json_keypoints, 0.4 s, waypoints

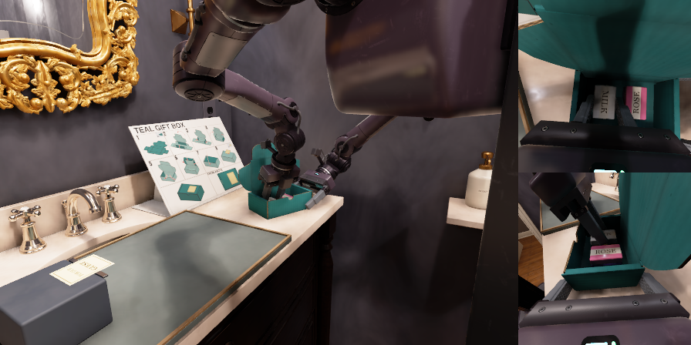R 560 -127 15, -7 87 -49, 100 8 0, 106. L 551 -27 38, 42 4 -91, 8 -100 -1, 39. Base. Camera -221 409 344, 86 -44 -24, -46 -89 -3
{"right": {"points": [568.6, -231.0, 73.7, 497.7, -131.9, 14.6, 622.8, -121.8, 14.6]}, "left": {"points": [500.6, -31.1, 146.5, 553.6, -56.1, 37.7, 549.0, 3.1, 38.0]}, "base": [0.0, 0.0, 0.000]}

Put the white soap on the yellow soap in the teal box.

{"right": {"points": [567.8, -229.8, 73.8, 495.3, -130.8, 14.2, 624.5, -121.2, 14.0]}, "left": {"points": [500.7, -30.6, 146.7, 553.6, -62.6, 37.7, 548.7, 9.5, 38.1]}, "base": [0.0, -0.1, 0.000]}
